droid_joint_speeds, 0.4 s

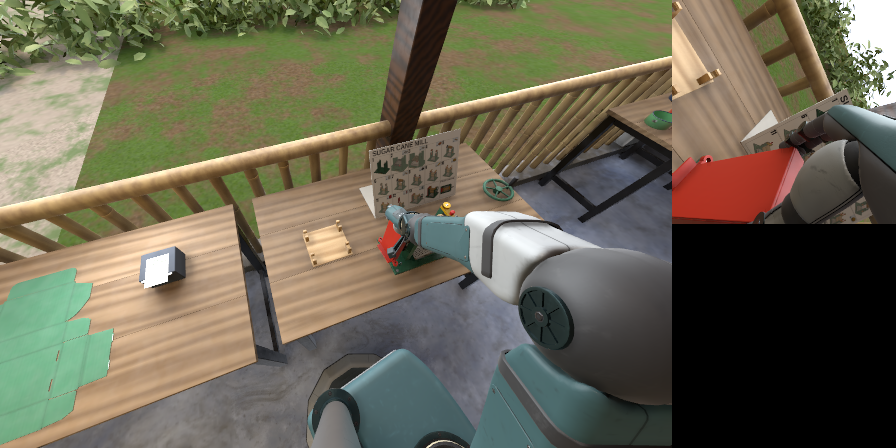R joints -59 28 117 -7 -31, 349 476 988, 34 -2 -94, 12 99 2, 79, tips 15 1 126, 21 94 127, 5 94 126. Torso joints 690. Base. Head 60 57. Camera -25 234 1628, 27 47 -84, 86 -50 0

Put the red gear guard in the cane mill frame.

[0.11, 0.09, -0.11, 0.03, 0.03, 0.34, 0.000, 0.000, 0.000, 0.000, 0.000, 0.000, 0.000, 0.000, 0.000, 0.000, 0.000, 0.000, 0.000, 0.00, 0.00]
